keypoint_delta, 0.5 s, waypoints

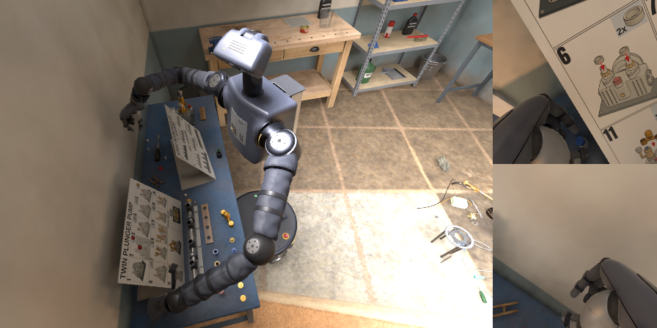R -543 726 825, -1 100 -1, -97 -1 -24, 11, tips 14 29 125, 15 65 126, 6 43 74, -10 41 65, -22 39 60. L -352 1029 162, -4 98 17, 97 0 25, 12, tips 15 -27 124, 15 -66 125, 7 -43 75, -10 -40 66, -22 -39 59. Base. Camera 1860, -3 77 63, 100 4 0

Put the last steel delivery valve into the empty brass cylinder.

R500500500496499499505499501t500500500i499500500m500500500r500500500l500500500 L500504501494501495507501499t500495500i500504500m500500500r500500501l500500500 B500500500
